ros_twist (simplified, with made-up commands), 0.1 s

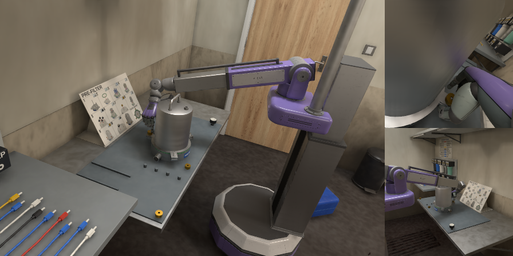R 706 211 807, -20 2 -98, 12 99 0, 24, tips 15 18 122, 15 77 123, 6 37 87, -9 31 78, -18 32 70. Base. Camera 324 1434 1555, 13 -86 -49, -97 -22 14

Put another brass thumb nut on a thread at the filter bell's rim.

twist: {linear: {x: 0.097, y: 0.115, z: 0.186}, angular: {x: -0.02, y: -0.10, z: 0.31}}
gripper: {position: 0.024}
thumb: {thumb_x: 0.000, thumb_y: 0.000, thumb_z: 0.000}
index: {index_x: 0.000, index_y: 0.000, index_z: 0.000}
middle: {middle_x: 0.000, middle_y: 0.000, middle_z: 0.000}
ring: {ring_x: 0.000, ring_y: 0.000, ring_z: 0.000}
little: {little_x: 0.000, little_y: 0.000, little_z: 0.000}
cmd_vel: {linear: {x: 0.000, y: 0.000}, angular: {z: 0.00}}
